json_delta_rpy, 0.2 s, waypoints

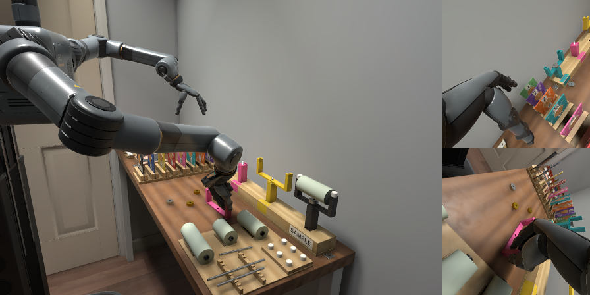R 578 -211 41, 38 -7 -92, -27 94 -19, 7, tips 17 33 123, 24 57 125, 6 56 125, -13 41 59. L 560 290 253, 0 0 -100, -99 12 0, 96, tips 17 13 122, 29 -106 123, 6 -107 125, -18 -107 121. Base. Camera 325 -980 476, 28 92 -29, 96 -28 2

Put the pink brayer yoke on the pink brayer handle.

{"right": {"position": {"x": 1.7, "y": 1.6, "z": 13.8}, "rotation": {"roll": -0.1, "pitch": -0.1, "yaw": 0.0}, "grip": 0.00, "thumb": {"thumb_x": 1.9, "thumb_y": 20.2, "thumb_z": -7.5}, "index": {"index_x": -1.0, "index_y": -9.7, "index_z": -3.7}, "middle": {"middle_x": 0.0, "middle_y": -9.9, "middle_z": -4.9}, "ring": {"ring_x": 0.0, "ring_y": 1.0, "ring_z": -2.0}}}
